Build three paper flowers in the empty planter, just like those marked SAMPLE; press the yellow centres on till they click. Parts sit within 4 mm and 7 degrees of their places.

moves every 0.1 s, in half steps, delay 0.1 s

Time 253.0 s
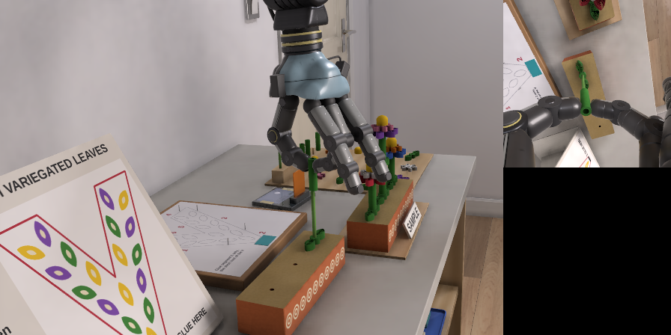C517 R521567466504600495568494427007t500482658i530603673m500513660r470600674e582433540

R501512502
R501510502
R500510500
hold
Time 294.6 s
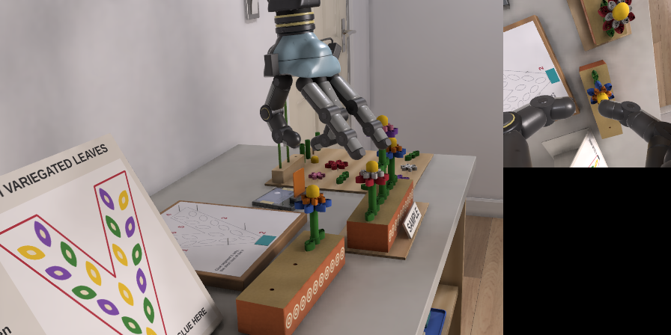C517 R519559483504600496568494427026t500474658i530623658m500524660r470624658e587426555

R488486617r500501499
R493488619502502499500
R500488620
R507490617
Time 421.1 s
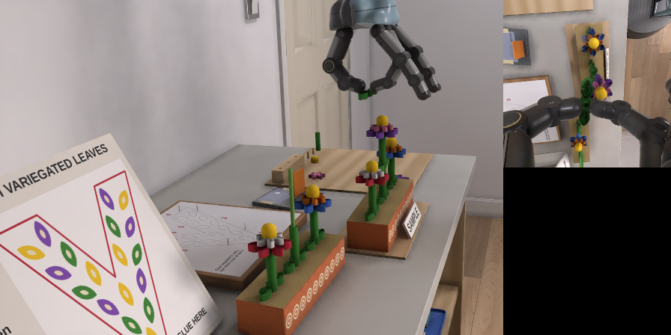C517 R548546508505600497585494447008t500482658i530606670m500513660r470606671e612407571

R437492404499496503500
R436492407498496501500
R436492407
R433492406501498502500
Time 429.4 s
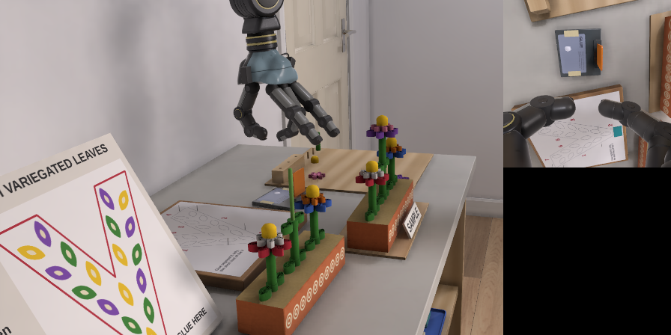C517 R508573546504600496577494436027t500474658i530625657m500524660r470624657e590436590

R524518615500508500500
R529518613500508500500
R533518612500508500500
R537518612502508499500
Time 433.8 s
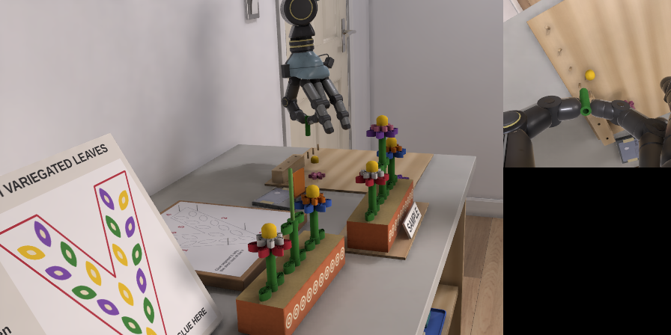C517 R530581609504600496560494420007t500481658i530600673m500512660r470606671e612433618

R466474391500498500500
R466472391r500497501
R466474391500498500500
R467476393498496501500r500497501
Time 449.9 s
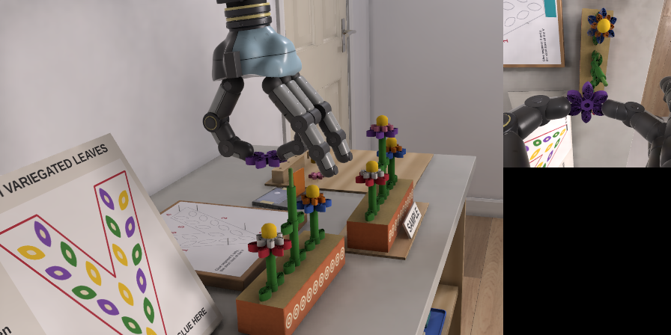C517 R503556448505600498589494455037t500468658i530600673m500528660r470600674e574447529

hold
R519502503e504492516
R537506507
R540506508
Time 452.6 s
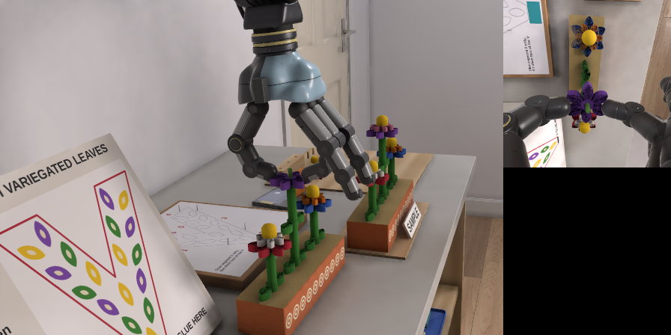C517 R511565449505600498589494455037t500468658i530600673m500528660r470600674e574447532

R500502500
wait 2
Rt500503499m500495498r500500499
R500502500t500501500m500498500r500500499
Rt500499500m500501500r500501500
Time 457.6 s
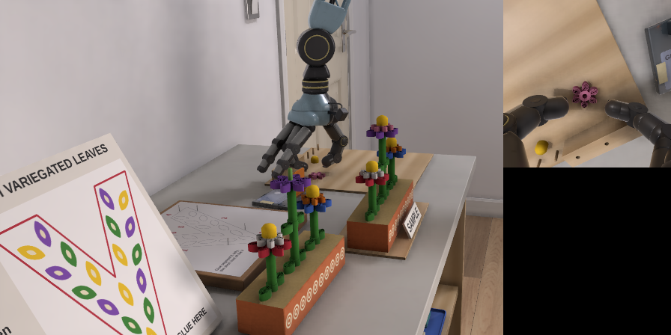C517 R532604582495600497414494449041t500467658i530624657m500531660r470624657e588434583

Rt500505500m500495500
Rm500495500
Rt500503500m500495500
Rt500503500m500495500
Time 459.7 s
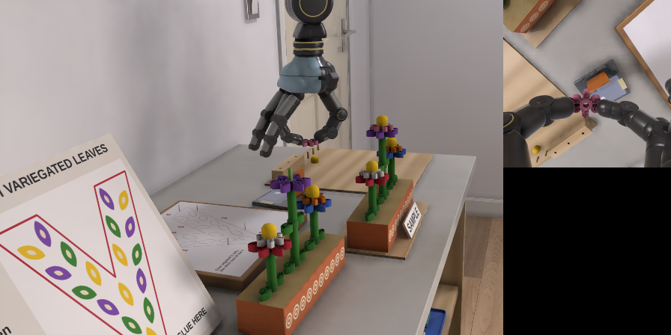C517 R524576540495600498406494466026t500473658i530604671m500522660r470604672e598415550

R479472390500508500500
R480472390500510500500
R481472391498510501500
R481470391498510501500
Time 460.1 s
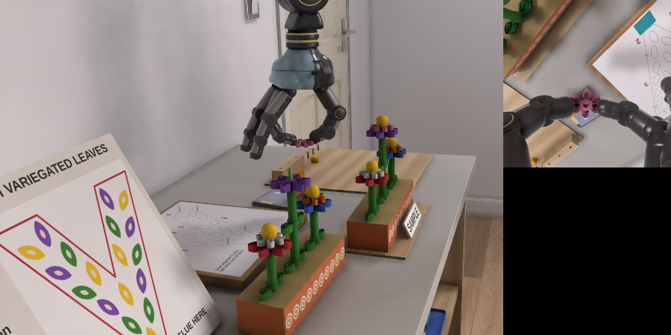C517 R520570518495600499404495472026t500473658i530601673m500522660r470601673e598414537

R479470392500510500500
R480470390500510500500
R480472390500508500500
R481472391500508500500
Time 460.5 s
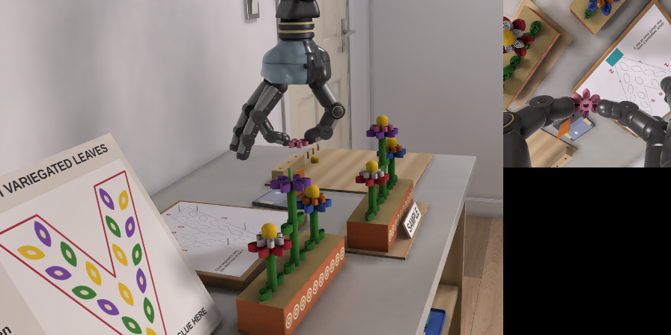C517 R516563495495600499402495479026t500473658i530601673m500522660r470601673e599416524

R481470391500510500500
R480470390500510500500i500499501r500499501
R481472391498508501500
R481476396498508501500
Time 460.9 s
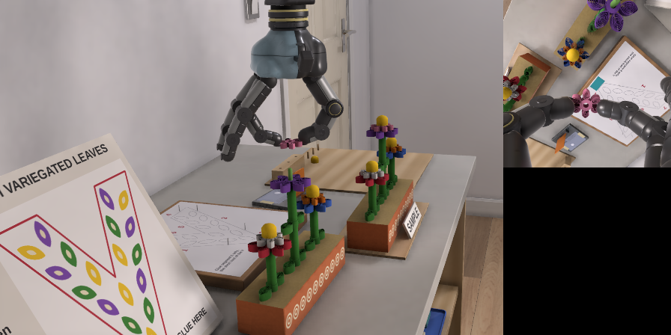C517 R512557472495600500401495486026t500473658i530601673m500522660r470601673e599420512

R482480404499510503500
R486496426501510502500
R492508452500508500500
R496510480
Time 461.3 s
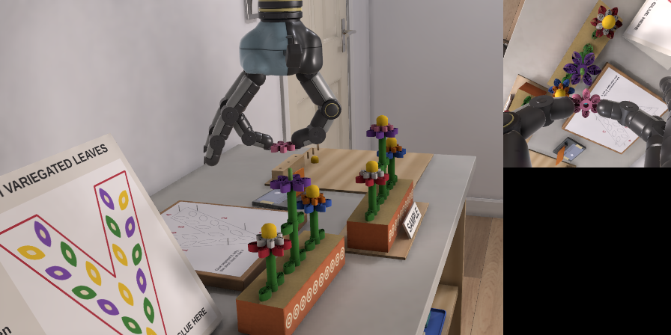C517 R508555455495600500400495493026t500473658i530600674m500522660r470600674e597425503

R499502496498502501500t500503499m500495498r500501499
Ri500504498m500496498r500504498
Ri500506496r500506496
R501502497i500507496r500507496
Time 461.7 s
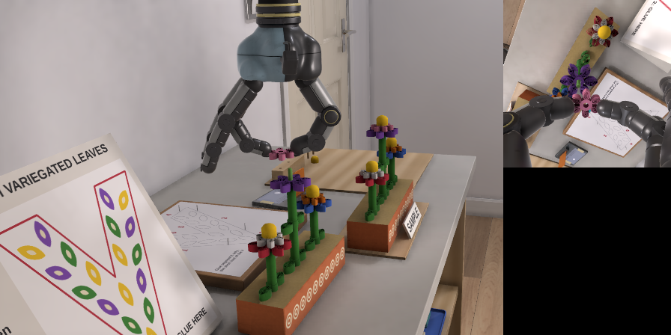C517 R508556453495600499400495494026t500473658i530602673m500522660r470602673e597426503

R508504488500502500500i500506496r500506496
R517508478
R516510481
R510510487
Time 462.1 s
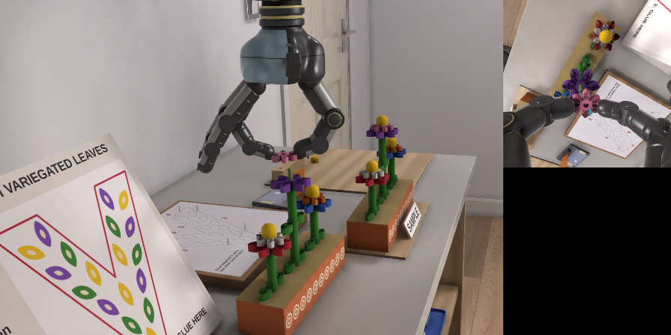C517 R510557450495600499400495495026t500473658i530608669m500522660r470608669e598426500

R503506497500502500500i500502499r500502499
hold
hold
hold
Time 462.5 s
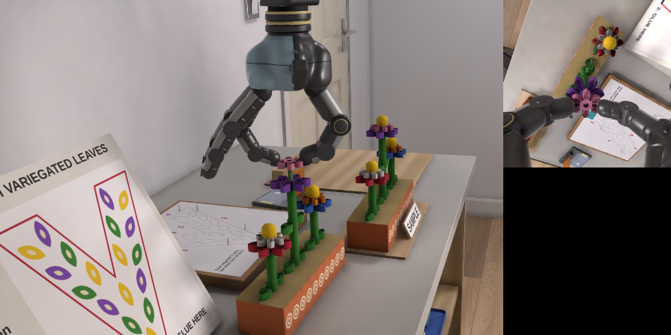C517 R511558449495600500400495496026t500473658i530611668m500522660r470611667e598426500

R501500502
R503502501
R503504501
R500508500
R500510500
R500510500
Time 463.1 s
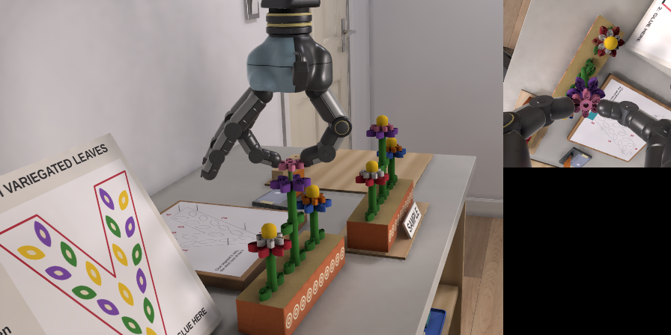C517 R511559449495600500400495496026t500473658i530611668m500522660r470611667e597427500

R501508502
R501510502
R501510502
R500510500
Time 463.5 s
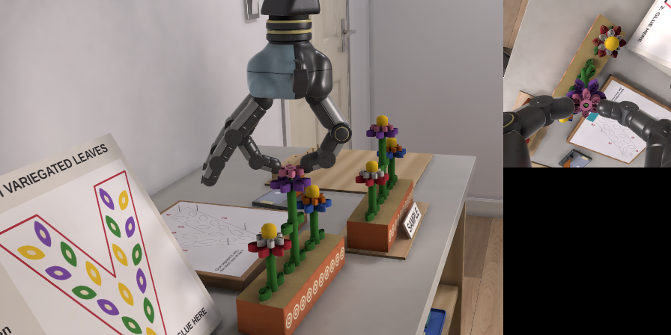C517 R511562449495600500400495496026t500473658i530611668m500522660r470611667e597428499

R500506500
hold
hold
hold
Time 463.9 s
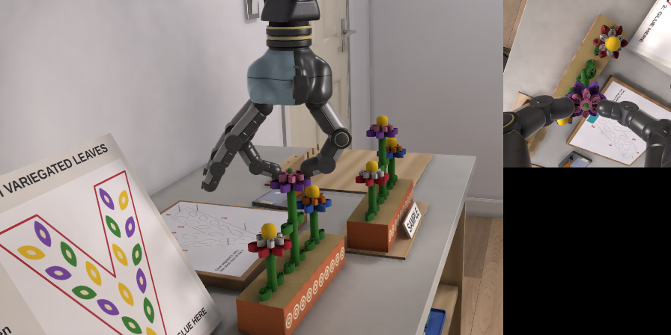C517 R511563449495600500400495496026t500473658i530611668m500522660r470611667e596429499

R500500500t500501499m500498499
R500502500t500501500m500499500
Rt500499500m500501500
hold
Rt500498500m500502500
R501498502t500497500i500505497m500505500r500505497
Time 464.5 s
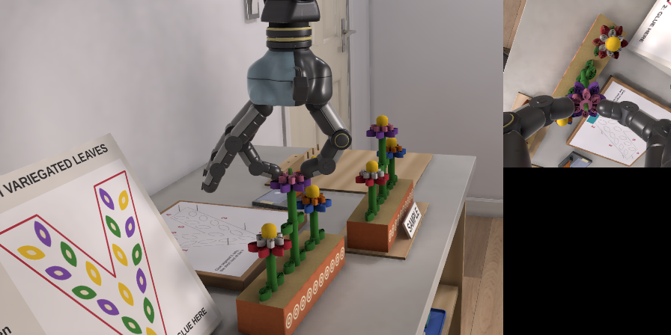C517 R511563449495600500400495496027t500472658i530611668m500522660r470611667e596429499

R503486507500502500500t500499500i500509493m500504500r500509493
R503476518500506500500i500511492r500510492
R506482549500510500500i500509493r500508493
R511498577500514500500i500506495r500506495
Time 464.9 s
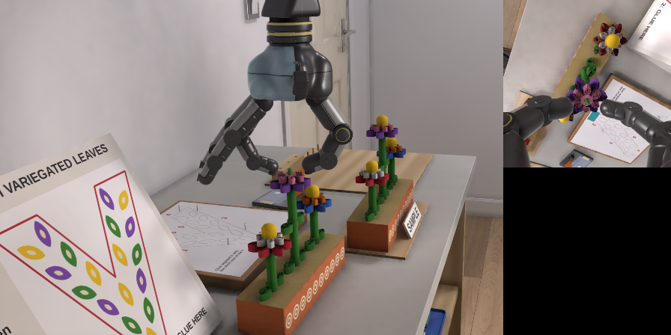C517 R511560451495600500400495499032t500471658i530621660m500526661r470619661e598425501

R513514600500516500500
R517518609500514500500
R517524616500514500500i500501499r500501499
R515524616500516500500
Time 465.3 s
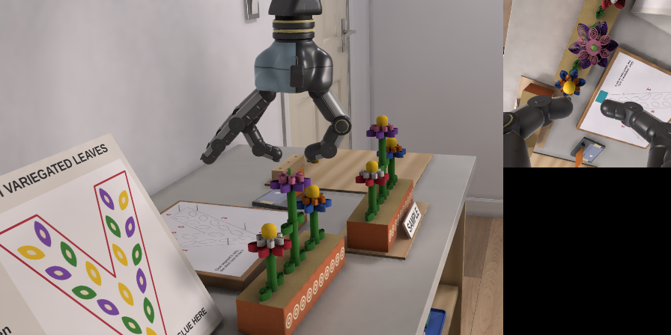C517 R514563472494600500401494509032t500471658i530624657m500527661r470624657e599420511

R515524615500516500500
R515522615502514499500
R517524614501514497500
R517524614499514498500
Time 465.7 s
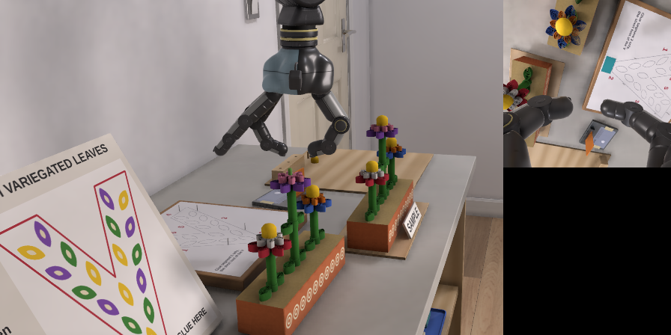C517 R518568496494600501402494520032t500471658i530624657m500527661r470624657e599417520

R515524615500516500500
R515524616500516500500
R517524614502514499500
R517524614502514499500
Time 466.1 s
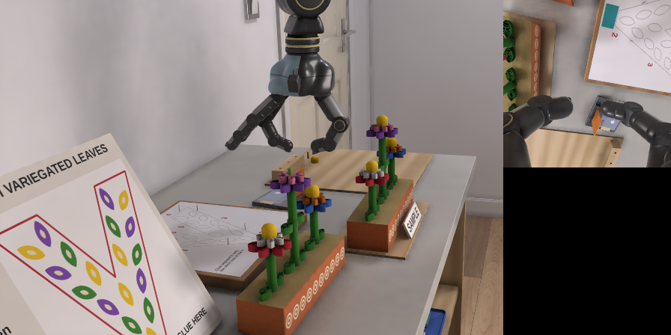C517 R521573519495600501405495530032t500471658i530624657m500527661r470624657e598416531

R517524614500514500500
R517524614500514500500
R515524616500516500500
R515524615500516500500
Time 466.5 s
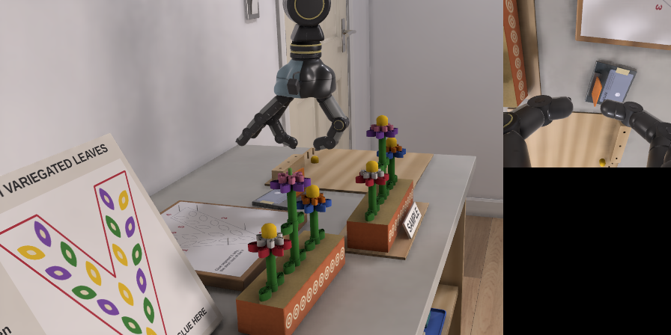C517 R524579543495600502408495540032t500471658i530624657m500527661r470624657e596416543

R515524615500514500500
R517524614502514499500
R517524614502514499500
R517524614500516500500
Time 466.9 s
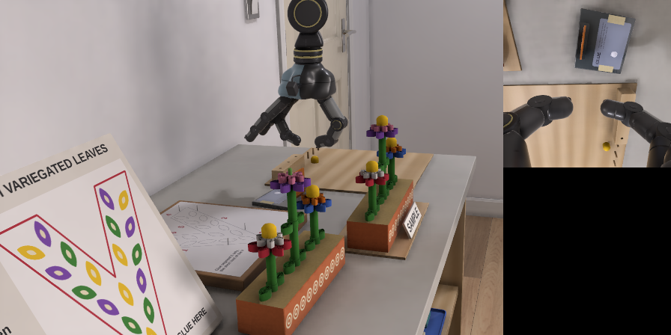C517 R528584566496600503413495549032t500471658i530624657m500527661r470624657e594419555

R515524615501516502500
R515524615501514502500
R516528612500514500500
R516532612500514500500
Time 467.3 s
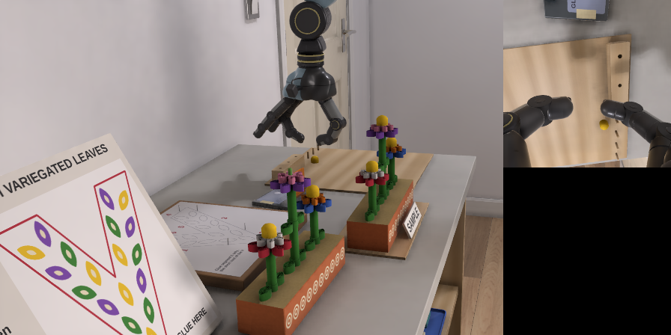C517 R531589590495600503419495558032t500471658i530624657m500527661r470624657e593423570

R515540606500516500500
R512546592502516499500
R508546564503514501500
R504540533501512502500
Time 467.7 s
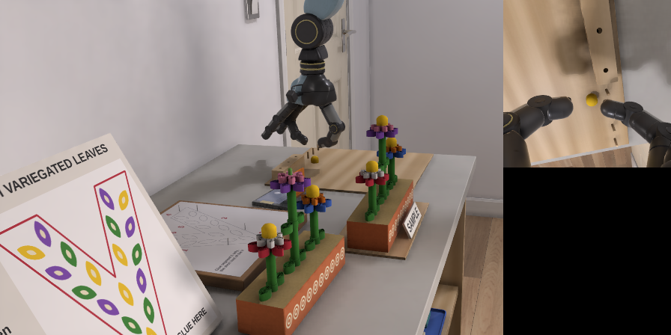C517 R534597611497600503426495567032t500471658i530624657m500527661r470624657e590431581

R503524512501508502500
hold
hold
hold
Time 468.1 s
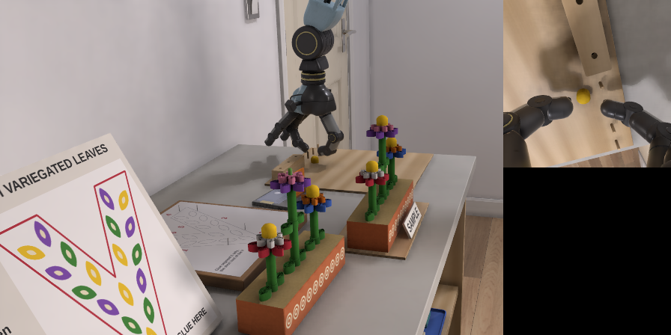C517 R534602613496600504429495570032t500471658i530624657m500527661r470624657e589433583

R504522499t500504500m500496500
R504540499t500505500m500494500
R504534499t500505500
Rt500504500m500494500
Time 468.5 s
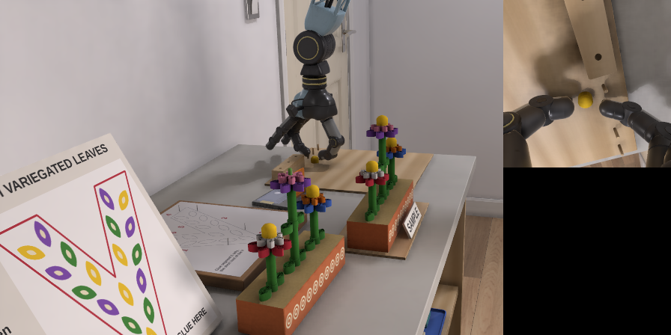C517 R534607613496600504429495570025t500474658i530624657m500523661r470624657e586437584

Rm500494500
Rt500503500m500494500
Rt500503499m500494499
R500500500t500500499m500498499
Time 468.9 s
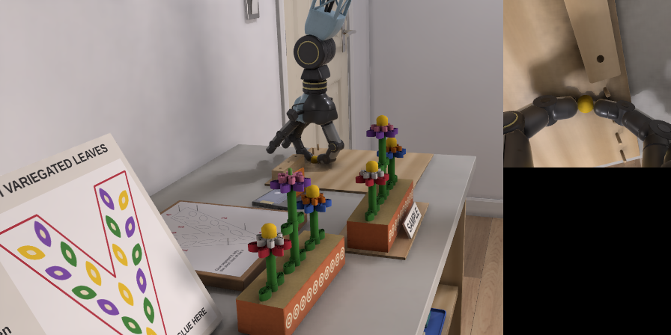C517 R535607613496600504429494570016t500477659i530624657m500517661r470624657e586437584

Rt500501498i500496504m500496497r500497503
Rt500502498i500493506m500496497r500494505
R500496500t500504499i500493506m500495498r500493506
R499482498i500492506r500492506
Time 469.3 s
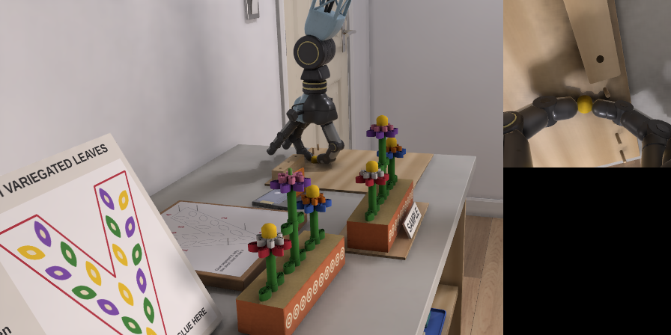C517 R535607613496600504429494570015t500477658i530619662m500516660r470620661e586437584

R499464492500502500500i500492506r500492506
R497444469i500492506m500495498r500492506
R493432443i500492505r500492505
R489436416i500494504r500492505
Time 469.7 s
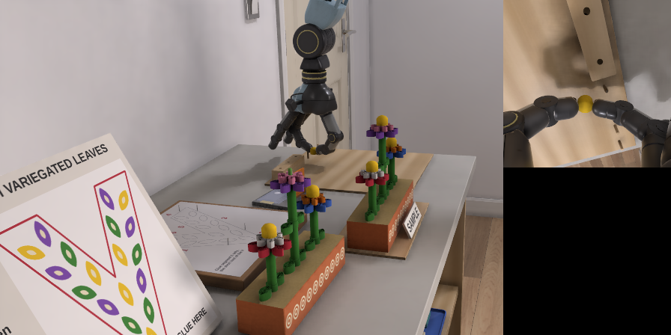C517 R534597607496600504430494571015t500478658i530610669m500516660r470610668e590429577

R486446403i500496503r500492505
R485460394i500495503r500493504
R484466393i500498501r500494503
R485470390i500501499
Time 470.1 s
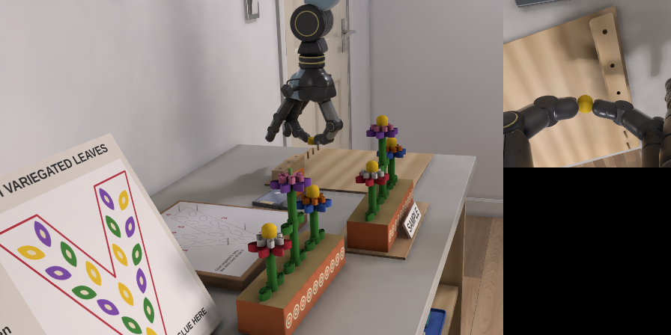C517 R531588586496600504430494571015t500478658i530604672m500516660r470602673e592421561

R483472391499502498500i500499500
R484474388
R483474391
R485472390i500497502
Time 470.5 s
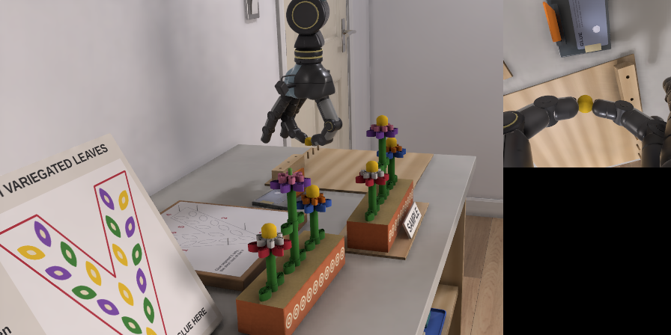C517 R527582563496600504430495571015t500478658i530603672m500516660r470600673e594418546

R485474390500500500500
R482476389
R483474391
R485472390
